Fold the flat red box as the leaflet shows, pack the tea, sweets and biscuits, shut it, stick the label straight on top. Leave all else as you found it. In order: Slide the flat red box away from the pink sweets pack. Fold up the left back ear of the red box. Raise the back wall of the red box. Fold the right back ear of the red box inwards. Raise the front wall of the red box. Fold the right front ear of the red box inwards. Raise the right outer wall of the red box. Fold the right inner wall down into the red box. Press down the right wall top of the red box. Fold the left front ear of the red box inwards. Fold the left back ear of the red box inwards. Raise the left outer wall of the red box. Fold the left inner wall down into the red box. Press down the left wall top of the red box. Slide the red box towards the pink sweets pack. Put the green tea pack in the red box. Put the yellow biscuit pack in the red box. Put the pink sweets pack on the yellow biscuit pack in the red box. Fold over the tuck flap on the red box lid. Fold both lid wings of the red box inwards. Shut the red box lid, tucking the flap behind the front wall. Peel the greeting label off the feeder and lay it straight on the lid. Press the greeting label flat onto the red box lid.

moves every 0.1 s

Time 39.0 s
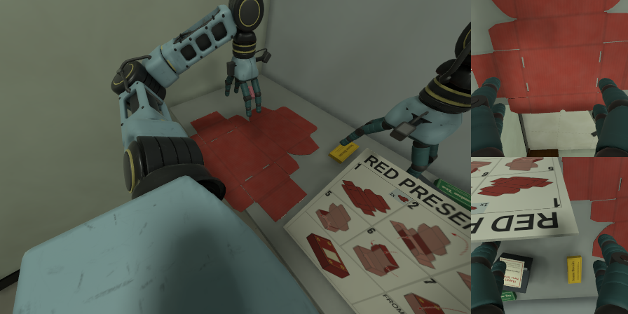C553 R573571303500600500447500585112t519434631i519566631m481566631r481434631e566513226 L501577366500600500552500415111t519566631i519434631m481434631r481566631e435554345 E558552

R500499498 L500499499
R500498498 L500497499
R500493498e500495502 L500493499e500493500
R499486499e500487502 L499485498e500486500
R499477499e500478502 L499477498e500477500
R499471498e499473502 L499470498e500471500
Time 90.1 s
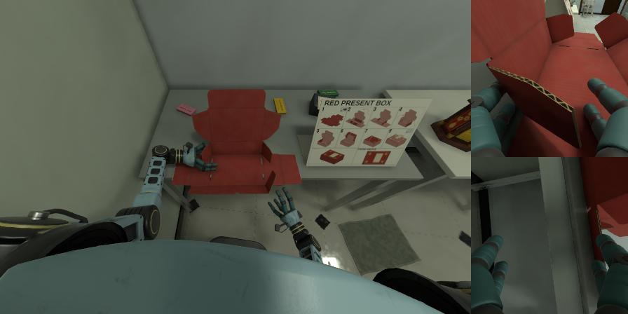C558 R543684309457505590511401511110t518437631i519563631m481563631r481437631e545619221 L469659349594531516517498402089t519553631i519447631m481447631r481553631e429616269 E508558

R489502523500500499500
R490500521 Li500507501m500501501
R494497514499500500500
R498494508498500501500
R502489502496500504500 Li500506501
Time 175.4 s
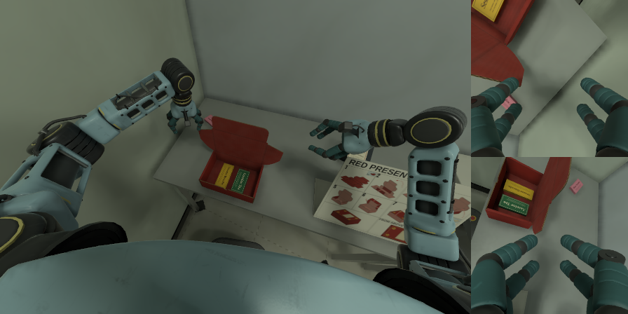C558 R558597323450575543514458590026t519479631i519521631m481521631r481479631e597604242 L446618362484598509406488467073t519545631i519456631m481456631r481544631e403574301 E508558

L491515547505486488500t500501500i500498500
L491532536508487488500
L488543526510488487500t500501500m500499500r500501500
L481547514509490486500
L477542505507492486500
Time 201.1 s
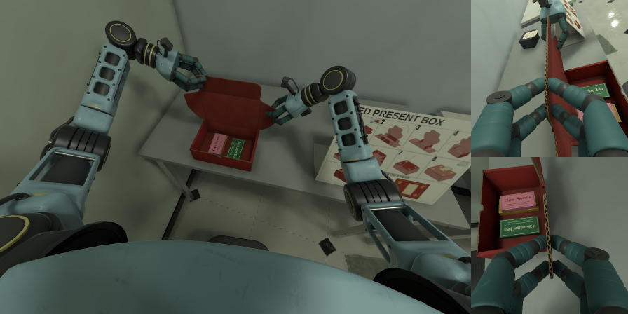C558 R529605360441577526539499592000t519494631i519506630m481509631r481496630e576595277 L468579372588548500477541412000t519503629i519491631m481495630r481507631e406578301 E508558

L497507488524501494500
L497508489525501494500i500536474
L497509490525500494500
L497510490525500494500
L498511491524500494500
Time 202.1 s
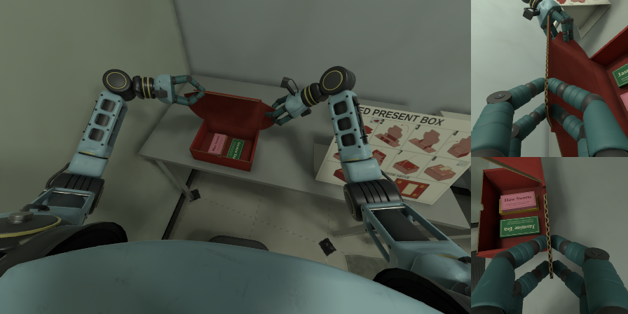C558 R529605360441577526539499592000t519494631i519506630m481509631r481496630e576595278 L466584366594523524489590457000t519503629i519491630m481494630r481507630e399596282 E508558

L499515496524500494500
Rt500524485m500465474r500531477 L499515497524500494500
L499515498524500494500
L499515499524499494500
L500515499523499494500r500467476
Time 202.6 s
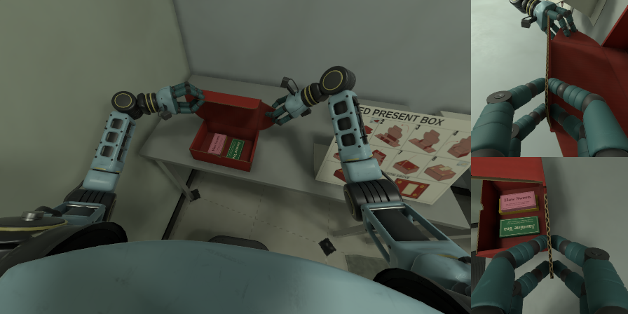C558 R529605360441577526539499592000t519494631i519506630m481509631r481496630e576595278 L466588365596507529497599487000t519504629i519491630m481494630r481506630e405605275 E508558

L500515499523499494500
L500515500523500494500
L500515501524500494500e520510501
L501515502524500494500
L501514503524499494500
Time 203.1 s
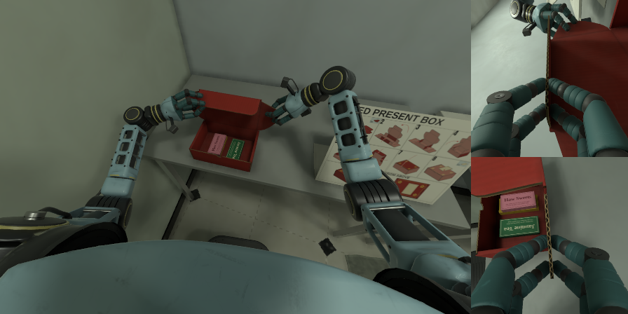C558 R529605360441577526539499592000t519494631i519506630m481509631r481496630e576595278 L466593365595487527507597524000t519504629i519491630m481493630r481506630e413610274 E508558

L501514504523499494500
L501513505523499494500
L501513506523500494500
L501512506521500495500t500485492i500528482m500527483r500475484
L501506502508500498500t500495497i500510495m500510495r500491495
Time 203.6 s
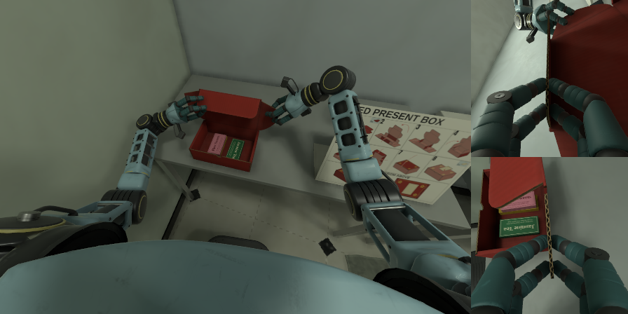C558 R529605360441577526539499592000t519494631i519506630m481509631r481496630e576595278 L466597367593470520515583554000t519504630i519491630m481493630r481506630e421610279 E508558

L499499498494499502500t500501500i500499500m500499500r500501500
L498494494482499505500t500502500i500497500m500498500r500503500
L498490493477500506500t500500499i500499500m500500499r500501500
L499489493475500506500t500502500i500499500m500499500r500502500
L500488495475500506500t500506500i500497499m500497499r500505500e476496490
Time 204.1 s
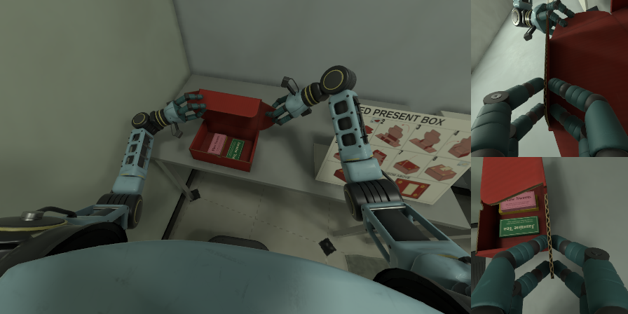C558 R529605360441577525539499592000t519494631i519506630m481509631r481496630e576595278 L466596365595479525510592538003t519506629i519487631m481489631r481508630e417611275 E508558

L500488495475500506500t500508501i500496499m500496499r500506500
L500488496475500507500t500508501i500494499m500494499r500507500
L500487497476500506500m500495500
L500487498476500506500t500505501i500495500m500496501r500505501
L500487498476500506500
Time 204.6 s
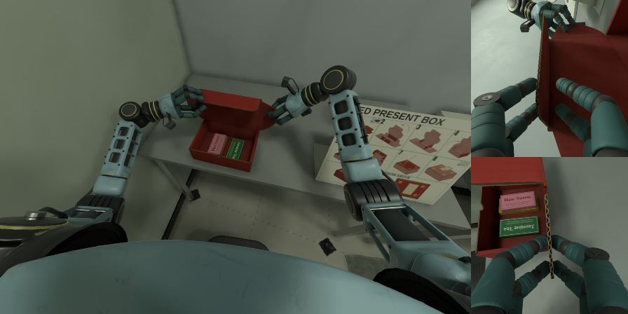C558 R529605360441577525539499592000t519494631i519506630m481509631r481496630e576595277 L466591365596498530501600504021t519516631i519478631m481482631r481516631e407607273 E508558

L499487498477500506500t500503500i500498500r500503500
L495489497482500505500r500502500
L488492495489500503500t500501500
L478494492i500502500
L470495490
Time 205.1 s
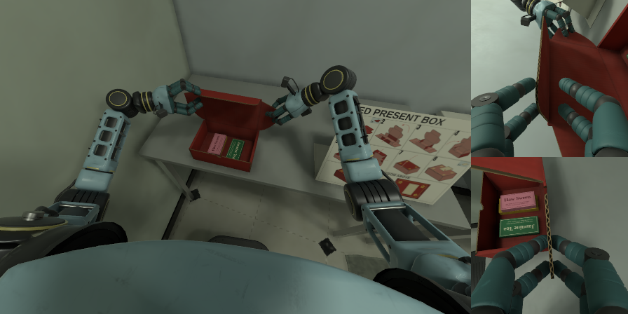C558 R529605359441577525539499592000t519494631i519506630m481509631r481496630e576595277 L462588364595511529495598481026t519519631i519476631m481481631r481519631e400602274 E508558

L471496491499500500500
L476496496497499501500i500504500
L484496506492497504500
L488496516487495507500i500502500
L489498523483494509500
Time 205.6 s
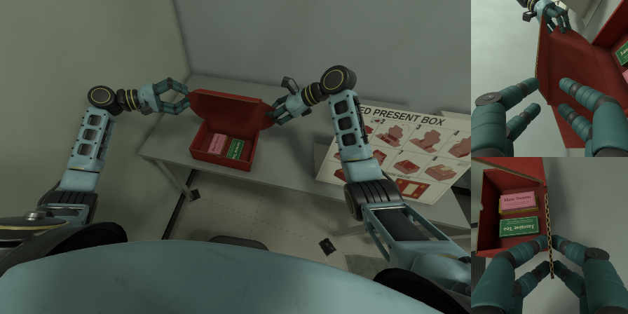C558 R529605360441577525539499592000t519494631i519506630m481509631r481496630e576595278 L453587364594516530492596473022t519519631i519481631m481481631r481519631e396599274 E508558

L489501525481493511500t500501500r500501500
L490505524480493512500
L491508522479493512500
L493509519478493512500
Ri500466474r500530478 L495509517478493511500i500499500m500499499r500501500
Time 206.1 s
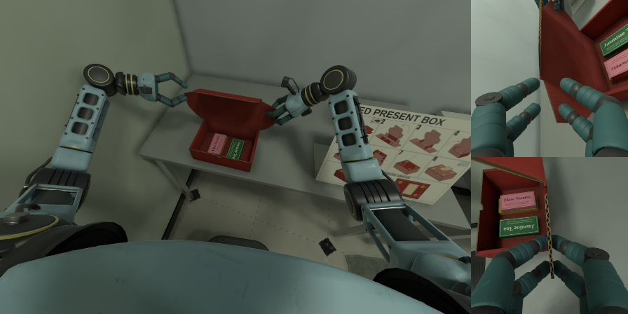C558 R529605360441577525539499592000t519494631i519506630m481509631r481496630e576595277 L449589373588536531483585449023t519520631i519481631m481481631r481520631e394589284 E508558

L496506515478493510500
L496503513478493509500m500499500
L496500512478492509500
L496499510478492509500
L496499508478492508500
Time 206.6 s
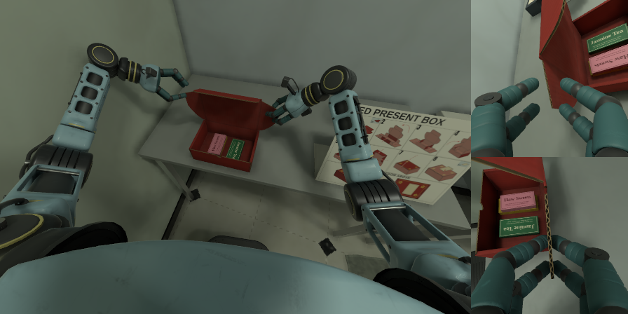C558 R529605359441577525539499592000t519494631i519506630m481509630r481496630e576595277 L447592379579556524479562424024t519520631i519480631m481480631r481520631e397581293 E508558

L496500506478492508500
L496501505477493508500
L497503504477493508500t500501500i500499500m500499500
L497505503477494507500
L498507502477494507500
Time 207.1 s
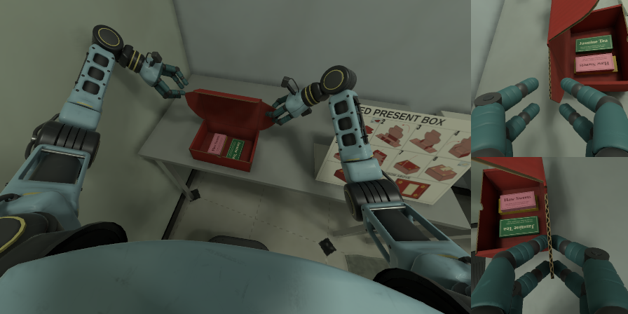C558 R529605359441577525539499592000t519494631i519506630m481509630r481496630e576595277 L445593382570571509483529406025t519521631i519479631m481479631r481521631e404572302 E508558

L498508503477494507500
L499508503478495507500
L500505501484496505500
L501502498491498503500
L501500497
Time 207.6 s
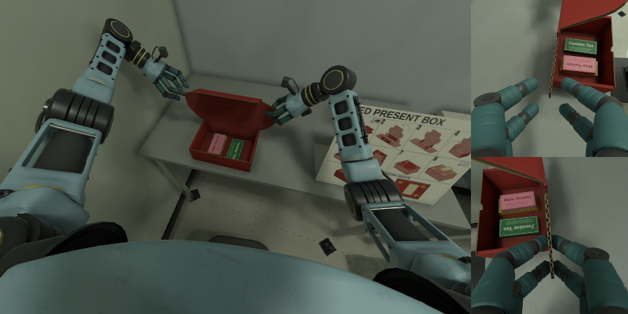C558 R529605359441577525539499592000t519494631i519506630m481509630r481496630e576595277 L444596383565576494488502401026t519521631i519479631m481479631r481521631e416560310 E508558

hold
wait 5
R501498499i500466473m500465473
hold
hold
hold
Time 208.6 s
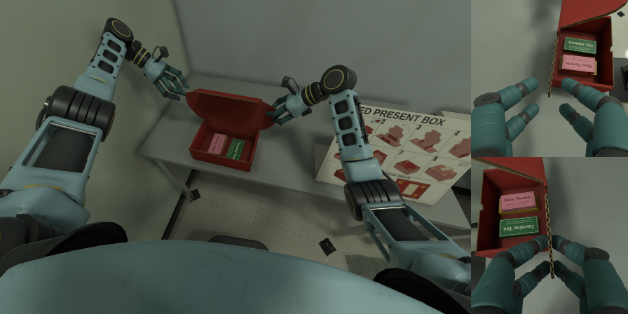C558 R529605359441577525539499592000t519494631i519506630m481508630r481496630e576595277 L444596383564577493488501401026t519521631i519479631m481479631r481521631e417560311 E508558

L508507495
L515516493
L521523492
L521524492500501500500
L516517493
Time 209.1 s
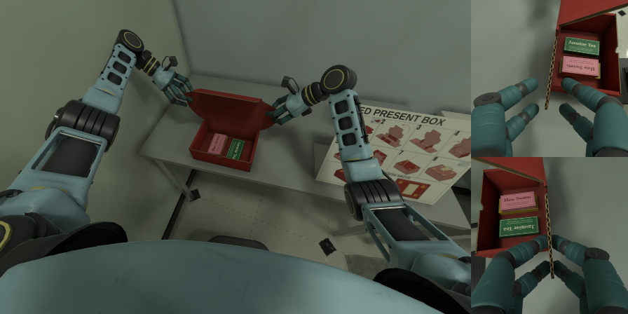C558 R529605359441577525539499592000t519494631i519506630m481508630r481496630e576595277 L450604382564577492488500401026t519521631i519479631m481479631r481521631e416567309 E508558

L509509495
hold
Lt500495500i500504500m500505500r500495500
hold
Lt500495500i500504500m500505500r500495500
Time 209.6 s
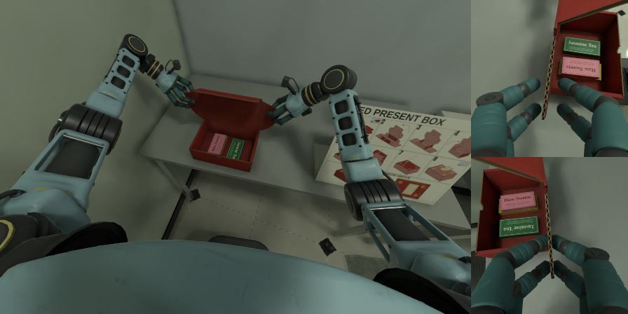C558 R529605359441577525539499592000t519494631i519506630m481508630r481496630e576595277 L451605381564577492487500401019t519517631i519482631m481483631r481517631e416569309 E508558

Lt500495500i500504500m500505500r500495500
Lt500495500i500504500m500505500r500495500
Lt500495500i500504500m500505500r500495500
Lt500495500i500504500m500505500r500495500
Lt500495500i500504500m500506500r500495500
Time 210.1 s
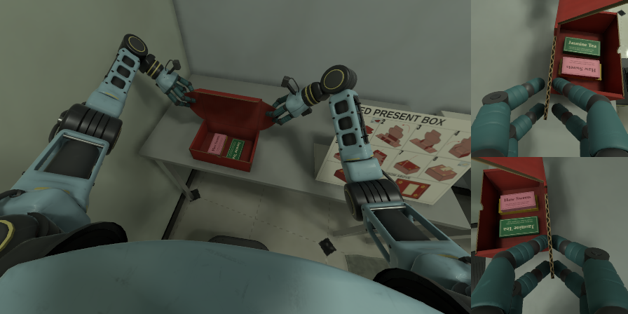C558 R529605359441577525539499592000t519494631i519506630m481508630r481496630e576595277 L451605381564577492487500401006t519510631i519487631m481489631r481510631e416569309 E508558

Lt500495500i500504500m500501500r500495500
Lt500500499i500504500r500495500
Lt500501499i500504500
Li500504500
Lt500496499i500505498m500508497r500494497
Lt500486493i500519489m500523488r500480488
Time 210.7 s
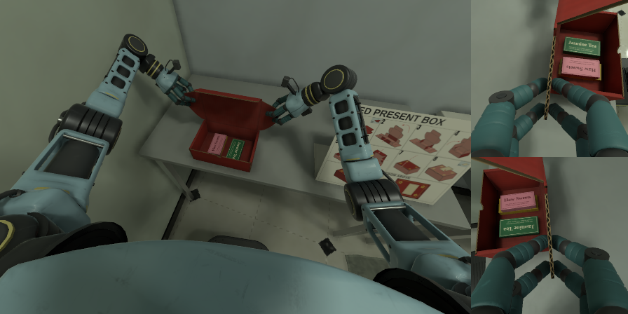C558 R529605359441577525539499592000t519494631i519506630m481508630r481496630e576595277 L451605381564577492487500401000t519508631i519492631m481490631r481505631e416569309 E508558

Lt500478488i500530479m500534478r500468477
Lt500477485i500533475m500536474r500466473
Lt500478486i500532476
Lr500467474
Lt500478487
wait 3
R499500494502507500500 L500499494501493499500
R497500489503515500500 L499500489502487499500e468524478
R494500485504521500500 L498500483503481498500
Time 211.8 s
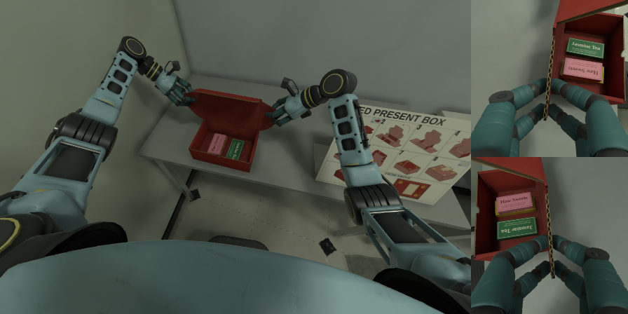C558 R529605358443577530544498590000t519494631i519506630m481508630r481496630e576597275 L451605381564577496493502400000t518506629i519494630m481491631r481503630e412572306 E508558

R493500483505523500500 L498500479504478498500
R492501484505523500500t500524486r500530479 L499501479504477497500
R492501485505523501500 L501501480504476496500
R492502487506523501500 L503502481504477496500
R491502487506523501500 L504502482504477496500
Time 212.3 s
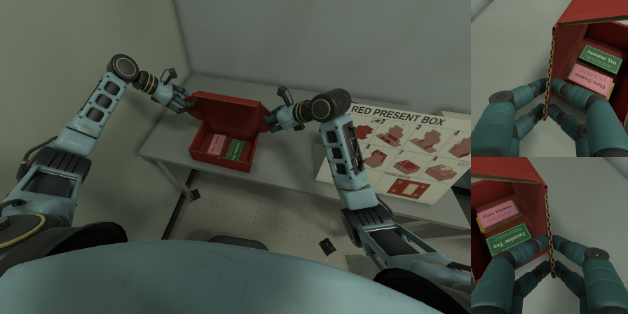C558 R527605353456574551570493571000t519494631i519506630m481509630r481496630e576606265 L450606375563574521524507403000t518506629i519494630m481491631r481503630e395582291 E508558

R490503488506523501500 L505503482504477495500
R490503488506523502500 L505503483504477495500
R489503489506523502500 L506503483504477495500
R489504490506523503500 L507504484504477494500
R488504491507523503500 L508504485505477494500
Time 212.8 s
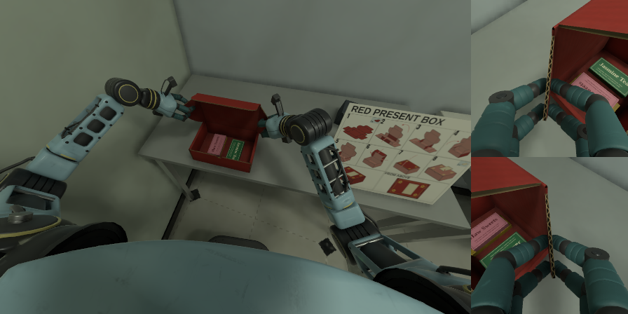C558 R523607349476568570591490541000t519494631i519506630m481508630r481496630e570612258 L452607369555568548557510419000t518506629i519494630m481491631r481503630e385583278 E508558

R488504491507523503500 L509505485505477493500
R488505492507523503500 L509505486505478493500
R488505493507523503500 L510505486504478493500
R487505493508522504500 L510505487504478493500
R487505494508522504500 L510505488505478492500
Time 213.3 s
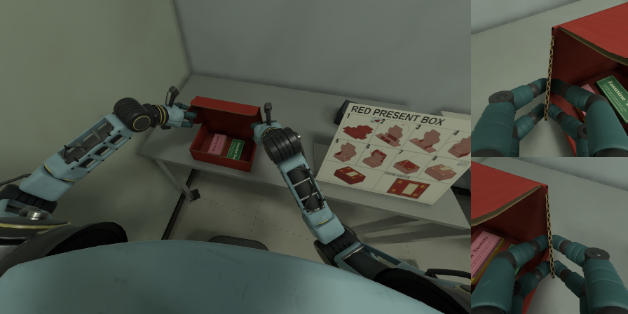C558 R519608347496561579599491512000t519494631i519507630m481508630r481496630e561616252 L454608364544561566579509439000t518506629i519493630m481491631r481503630e382585269 E508558

R487505494508522504500t500523486i500465472 L510505489505478492500
R487505495508522504500 L511506489506478491500
R487505496509522505500 L511506490505478491500e526537483
R487506496509521505500 L510506490506478491500e530537482
R488506496510519504500 L509506491506480491500
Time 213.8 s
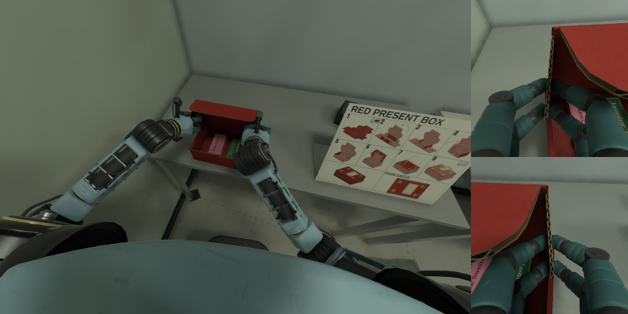C558 R514610345520551584597499478000t519494631i519507630m481508630r481496630e549618248 L457611360526551582595501469000t518506629i519493630m481491631r481503630e390599262 E508558

R489508494511517503500 L508508490508482491500
R490511492515512501500 L505511489512486491500
R492515489519508498500 L502515487517491492500
R495518487521502495500 L499518487521497494500e517515450
R498520487521497492500 L497520488523501496500
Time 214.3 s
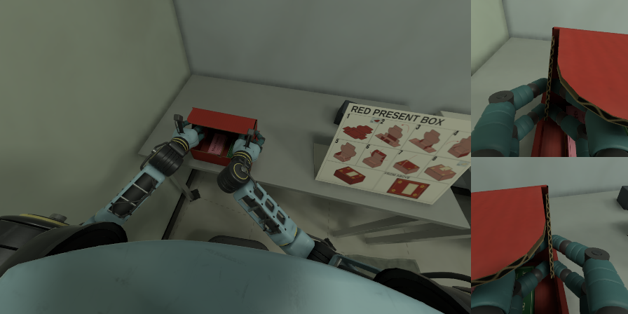C558 R511615342532531589593506465000t519494631i519506630m481508630r481496630e547619244 L458615356518531593598494483000t518506629i519493630m481491631r481503630e400609248 E508558

R500521487520494490500e533503490 L496521489523505498500
R501521489519493489500t500518490i500472480m500472481r500523485 L496521490522507500500
R502516492514494492500t500506497i500489495m500490495r500508496 L497516491516506501500
Rt500499500i500501500m500501500r500499500
Rt500497500i500503500m500503500r500497500 Lt500479488m500536474r500468476
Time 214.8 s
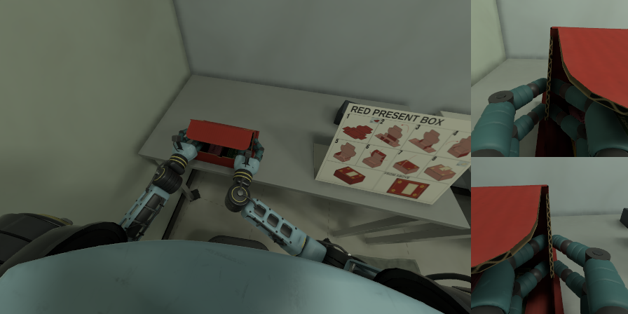C558 R511621339527509596596502472000t519493631i519508631m481510631r481495630e558619241 L456621354525510596597498475000t518505629i519493630m481491630r481504630e410613232 E508558

Rt500495500i500504500m500505500r500495500
R500500499500500499500t500490500i500509500m500509500r500489500
Rt500492500
Ri500505500m500503500
R500499498
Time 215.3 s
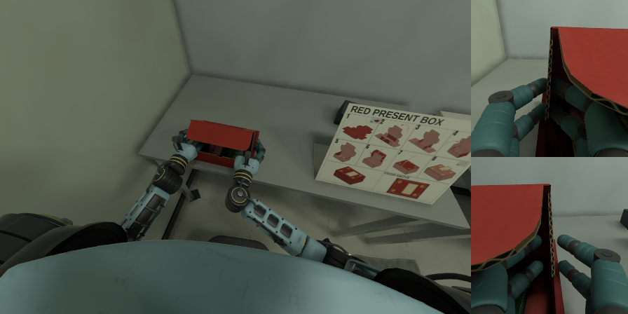C558 R511621339527509596596501473018t519483631i519517631m481518631r481483630e558619241 L456621354525509596597498475000t519506629i519493630m481491630r481504630e411613231 E508558

R499498492
R497498483
R494497473
R493497466499500500500t500499500i500501500m500501500r500499500
R496497464496498500500
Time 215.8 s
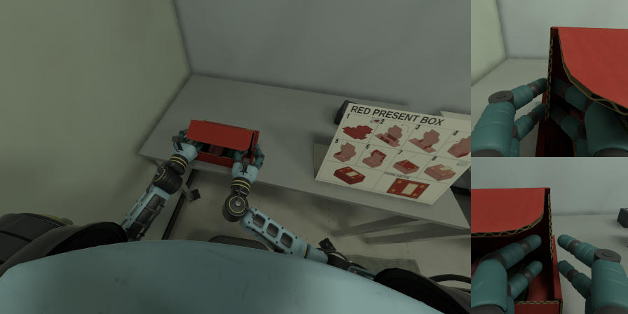C558 R509620330527509596596501473019t519482631i519517631m481518631r481482630e558620237 L456621354525509596597498475000t519506629i519493630m481491630r481504630e411613231 E508558

R504498466492495499500t500497500i500504500m500503500r500497500
R512498471488492499500t500497500i500503500
R518497476484489499500t500495500i500505500m500505500r500495500e533496481
R523495484482488499500
R526494492481487499500t500495500i500505500m500505500r500494500
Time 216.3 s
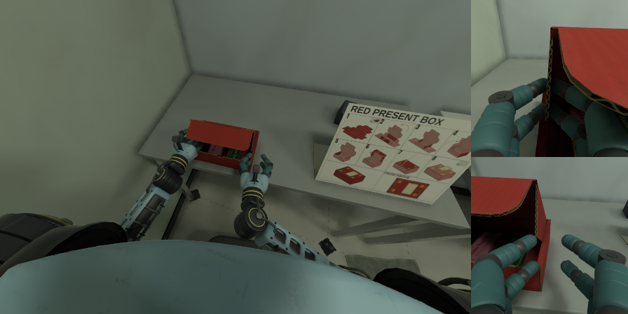C558 R514620320515528595599496486029t519477631i519523631m481523631r481477631e568619228 L456621354525509596597498475000t519506629i519493630m481491630r481504630e411613231 E508558

R526493501482488500500
R524493509482488502500t500495500i500505500m500505500r500495500
R522494518483489507500i500504500
R520494525482490511500t500495500i500506500m500506500r500495500
R519495531483490515500e521490528
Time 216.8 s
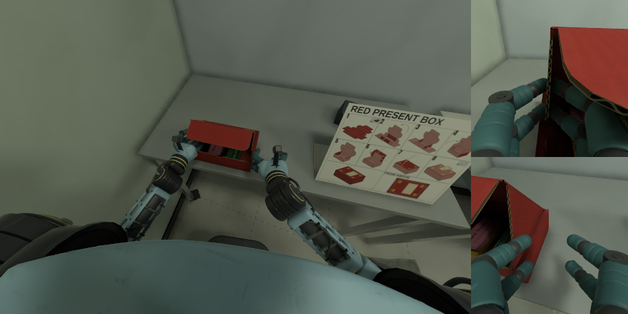C558 R523618326497551586600502503043t519470631i519529631m481529631r481471631e579616230 L456621354525509596597498475000t519506629i519493630m481491630r481504630e410613231 E508558

R517495533483490516500t500495500i500506500m500506500r500494500e520489531
R517496532485490516500i500504500e521487530
R516496530486490515500t500495500i500505500m500505500r500494500e519486527
R516495529488489514500i500504500
R514494529489488514500t500495500i500505500m500505500r500495500
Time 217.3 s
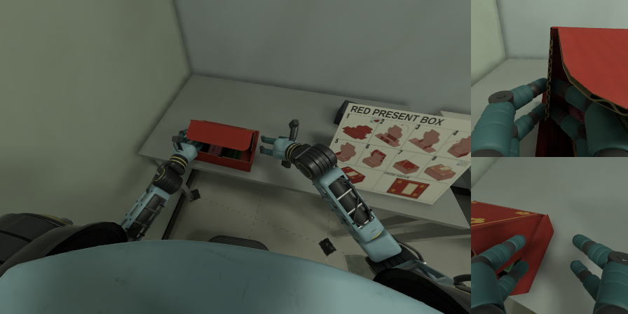C558 R529617338476564573597522513054t519464631i519535631m481535631r481465631e587611242 L456621354525509596597498475000t519506629i519493630m481491630r481504630e410613231 E508558

R512493529490488515500
R508492529490488516500t500497500i500504500m500504500r500496500
R502491530490488518500t500498500
R497491532490488519500t500497500i500503500m500503500r500497500
R493492531491487519500
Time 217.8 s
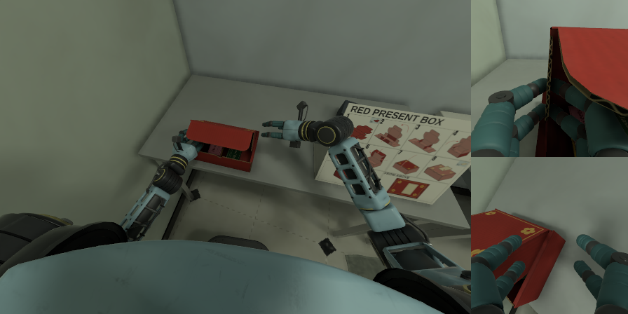C558 R531615351447564555584548525065t519459631i519540631m481540631r481460631e589606253 L456621354525509596597498475000t519506629i519493630m481491630r481504630e410613231 E508558

R492493530491486519500t500498500i500503500m500503500r500498500
R489496527492485518500
R487499525493485517500t500498500r500498500
R485502522495486514500t500499500
R483504519496489512500
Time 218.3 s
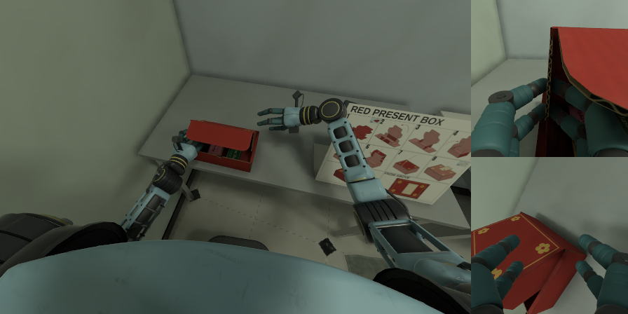C558 R525614362423554535564569534069t519457631i519542631m481542631r481458631e582602267 L456621353525509596597498475000t519506629i519493630m481491630r481504630e410613231 E508558

R478508516498493508500
R474513513
R469517512500499501500
R466520512
R468519511
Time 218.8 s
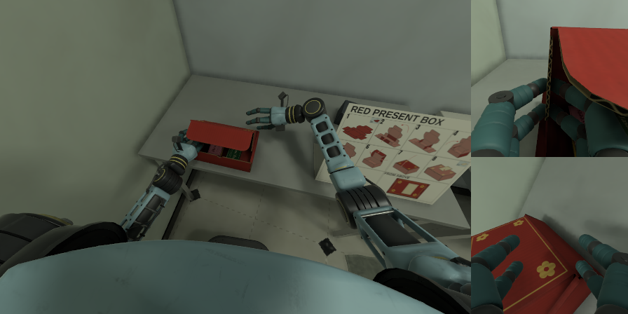C558 R514620368419550531558573536069t519457631i519542631m481542631r481457631e572600275 L456621353525509596597498475000t519506629i519493630m481491630r481504630e411613231 E508558

R473516509
R481511502501499499500
R488506498502498499500
R494503496
hold
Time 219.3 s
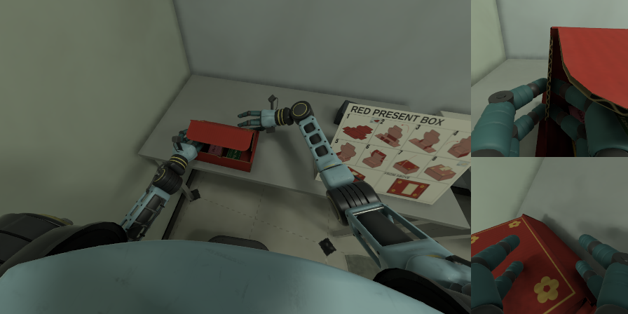C558 R507624369419550530558572538069t519457631i519542631m481542631r481457631e567599277 L456621353525509596597498475000t519506630i519493630m481492630r481504630e411613231 E508558

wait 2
Lt500484491i500526483m500528482r500474483
Lt500494497i500510495m500510495r500490495
Lt500501500i500499500m500499500r500501500
Lt500503500i500497500m500497500r500503500
Lt500505500i500495500m500495500r500505500
Lt500509500i500492500m500492500r500512500
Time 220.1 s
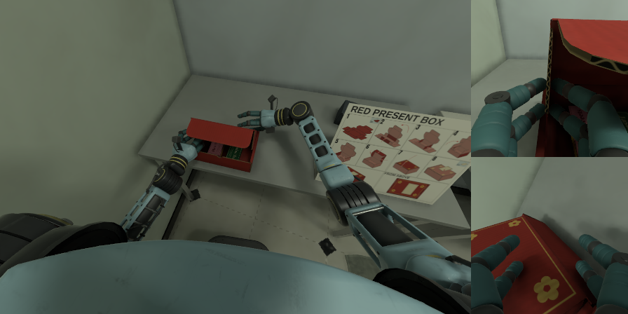C558 R507624369419550530558572538069t519457631i519542631m481542631r481457631e567599277 L456621353525509596597498475005t519510630i519489630m481487631r481508631e411613230 E508558

Lt500508501m500494500
Rr500500501 Lt500505501m500497500r500507500
L500499498
L499499492
L497498484
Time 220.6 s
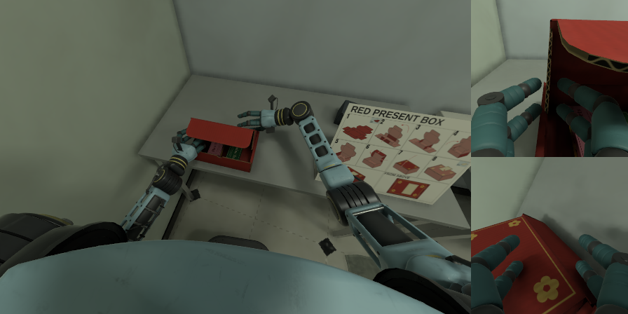C558 R507624369419550530558572538069t519457631i519542631m481542631r481457631e567599277 L456621353525509596597499475018t519517631i519483631m481483631r481517631e411613230 E508558

L495497474
L493497466
L495498460502503501500t500497499i500505499m500506499r500495499
L497499456504506502500t500501500i500499500m500500501r500501500
L498497451506512501500t500497499i500505498m500506498r500494498
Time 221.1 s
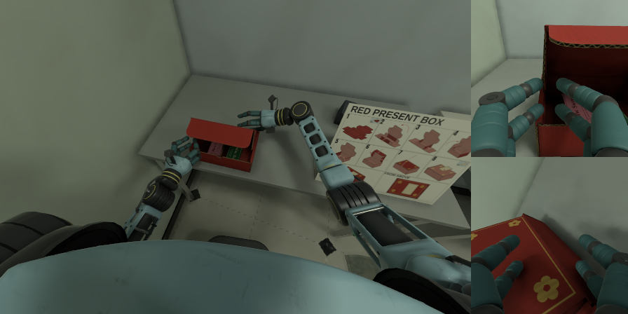C558 R507624369419550530558572538069t519457631i519542631m481542631r481457631e567599277 L454621340528508596596500472015t519516630i519485630m481485631r481515630e413608215 E508558

L500494446507516500500t500501501i500499501m500499501r500501501
L506486447507518499500m500499500
Rr500500499 L515477452507518498500
L528468463508517496500
L539462474510515494500e502493491
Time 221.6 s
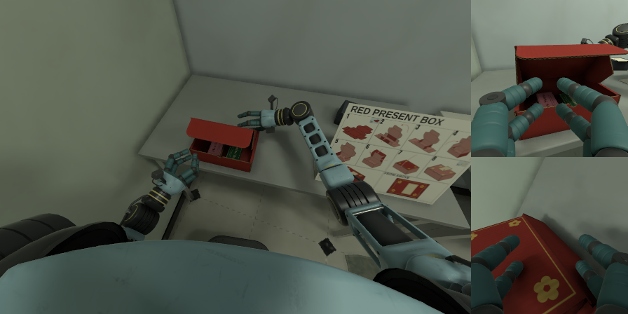C558 R507624369419550530558572538069t519457631i519542631m481542631r481457631e567599277 L458614320548499588588502452017t519517631i519484631m481484631r481516631e413596200 E508558

L548459487513513492500
L553459498514511491500
L556463506512509493500
L558469511508508496500
Rr500500501 L556477513501507499500
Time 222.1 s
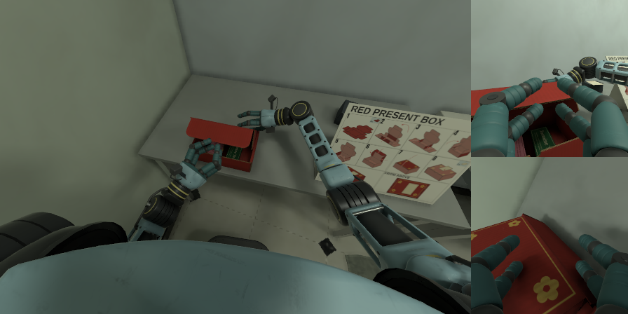C558 R507624369419550530558572538069t519457631i519542631m481542631r481457630e567599277 L481598319560480578579502439017t519517631i519483631m481484631r481516631e416603206 E508558

L550487514495507501500
R501499498 L535501513493505502500
L519513511
R501500497 L508520508
R501500497501499500500 L503520504
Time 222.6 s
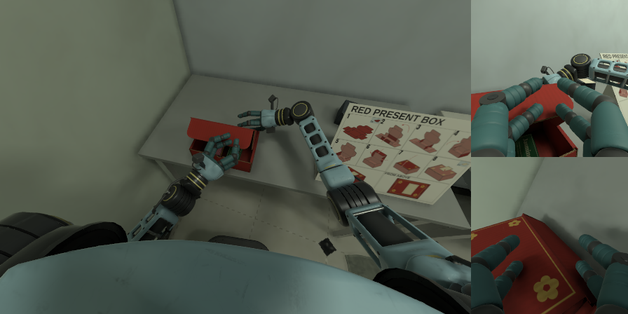C558 R507623368419550530558572538069t519457631i519542631m481542631r481457631e567600277 L493600324564486576576499435017t519517631i519483631m481484631r481516631e410610222 E508558

L502518502
Rr500501500 L501517502
R500500498501499499500 L502517503
R500499498502499499500 L502516505e516504497
R500499498503498499500 L502517506m500499501e516505499
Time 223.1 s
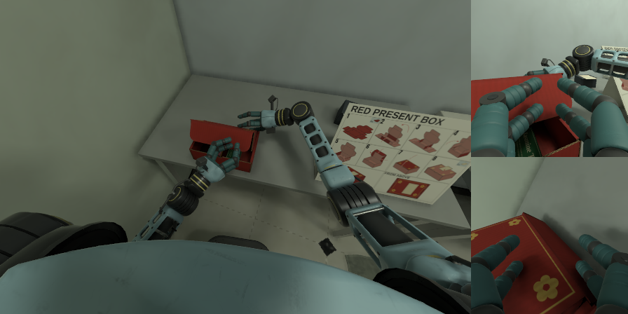C558 R507624368419550530558570540069t519457631i519542631m481542631r481457631e567600277 L493607326564486575576500435017t519517631i519483631m481484631r481516631e415612221 E508558

R500500497504498499500 L502517507
R500500497504497499500 L502517508
R500500497505497498500 L502516508
R500500496506496498500 L502514505
R500501495507495497500r500501499 L501513501m500497501
